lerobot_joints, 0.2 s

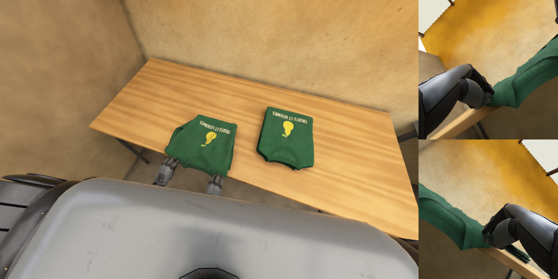R joints -1 9 -91 55 -84 -103 134, 279 1 18, 82 -18 -55, 54 -12 84, 0, tips 16 40 123, 24 51 124, 6 50 124, -13 51 121. L joints -2 53 -77 75 -107 -78 161, 324 220 16, 81 -17 -56, -55 13 -83, 0, tips 16 -43 123, 24 -53 125, 6 -52 125, -13 -51 121. Torso joints 797. Base. Head 9 62. Camera 114 10 732, 46 7 -88, 16 -99 0
{"right_j1.pos": -0.9, "right_j2.pos": 8.7, "right_j3.pos": -91.3, "right_j4.pos": 55.2, "right_j5.pos": -84.1, "right_j6.pos": -103.0, "right_j7.pos": 133.9, "right_grip.pos": 0, "right_thumb_x.pos": 16.3, "right_thumb_y.pos": 40.2, "right_thumb_z.pos": 122.7, "right_index_x.pos": 23.9, "right_index_y.pos": 51.2, "right_index_z.pos": 124.4, "right_middle_x.pos": 5.6, "right_middle_y.pos": 50.1, "right_middle_z.pos": 124.2, "right_ring_x.pos": -13.0, "right_ring_y.pos": 51.4, "right_ring_z.pos": 121.1, "left_j1.pos": -2.0, "left_j2.pos": 52.8, "left_j3.pos": -77.2, "left_j4.pos": 75.2, "left_j5.pos": -107.5, "left_j6.pos": -77.7, "left_j7.pos": 160.7, "left_grip.pos": 0, "left_thumb_x.pos": 15.6, "left_thumb_y.pos": -42.7, "left_thumb_z.pos": 122.8, "left_index_x.pos": 24.0, "left_index_y.pos": -52.9, "left_index_z.pos": 125.0, "left_middle_x.pos": 5.6, "left_middle_y.pos": -51.8, "left_middle_z.pos": 124.7, "left_ring_x.pos": -13.0, "left_ring_y.pos": -51.4, "left_ring_z.pos": 121.2, "t1.pos": 796.8, "forward.pos": 0.0, "left.pos": 0.0, "turn_left.pos": 0.0, "pan.pos": 8.9, "tilt.pos": 62.0}

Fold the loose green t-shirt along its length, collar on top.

{"right_j1.pos": -1.1, "right_j2.pos": 8.6, "right_j3.pos": -91.4, "right_j4.pos": 55.1, "right_j5.pos": -84.2, "right_j6.pos": -103.2, "right_j7.pos": 133.9, "right_grip.pos": 0, "right_thumb_x.pos": 17.2, "right_thumb_y.pos": 37.2, "right_thumb_z.pos": 123.3, "right_index_x.pos": 24.4, "right_index_y.pos": 54.2, "right_index_z.pos": 124.9, "right_middle_x.pos": 5.6, "right_middle_y.pos": 55.1, "right_middle_z.pos": 124.7, "right_ring_x.pos": -13.5, "right_ring_y.pos": 56.4, "right_ring_z.pos": 121.6, "left_j1.pos": -2.2, "left_j2.pos": 52.5, "left_j3.pos": -77.3, "left_j4.pos": 74.6, "left_j5.pos": -107.8, "left_j6.pos": -78.3, "left_j7.pos": 160.8, "left_grip.pos": 0, "left_thumb_x.pos": 15.6, "left_thumb_y.pos": -39.2, "left_thumb_z.pos": 122.3, "left_index_x.pos": 24.5, "left_index_y.pos": -55.8, "left_index_z.pos": 125.5, "left_middle_x.pos": 5.6, "left_middle_y.pos": -56.8, "left_middle_z.pos": 125.2, "left_ring_x.pos": -13.5, "left_ring_y.pos": -56.4, "left_ring_z.pos": 121.7, "t1.pos": 796.8, "forward.pos": 0.0, "left.pos": 0.0, "turn_left.pos": 0.0, "pan.pos": 8.9, "tilt.pos": 62.0}
